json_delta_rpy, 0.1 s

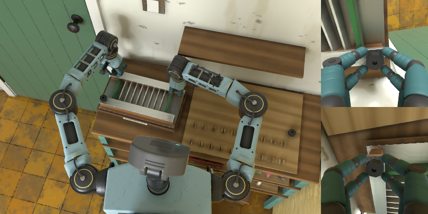R 532 -55 89, 15 -3 -99, -93 33 -15, 23, tips 19 -20 131, 19 19 131, -19 20 131, -19 -19 131. L 605 230 89, 0 0 -100, 34 94 0, 23, tips 19 20 131, 19 -19 131, -19 -20 131, -19 19 131. Base. Camera -185 -47 1409, 43 5 -90, 5 -100 -3

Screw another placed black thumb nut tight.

{"right": {"position": {"x": 0.2, "y": 0.4, "z": 0.4}, "rotation": {"roll": -1.7, "pitch": 0.6, "yaw": 12.7}, "grip": 0.18, "thumb": {"thumb_x": 0.1, "thumb_y": 3.0, "thumb_z": 0.0}, "index": {"index_x": 0.0, "index_y": -3.1, "index_z": 0.0}, "middle": {"middle_x": 0.0, "middle_y": -3.0, "middle_z": -0.1}, "ring": {"ring_x": 0.0, "ring_y": 3.3, "ring_z": 0.1}}, "left": {"rotation": {"roll": 0.0, "pitch": 0.0, "yaw": 12.9}, "grip": 0.18, "thumb": {"thumb_x": -0.4, "thumb_y": -2.8, "thumb_z": 0.1}, "index": {"index_x": 0.0, "index_y": 2.9, "index_z": -0.6}, "middle": {"middle_x": 0.0, "middle_y": 2.5, "middle_z": -0.6}, "ring": {"ring_x": 0.0, "ring_y": -2.7, "ring_z": 0.0}}}
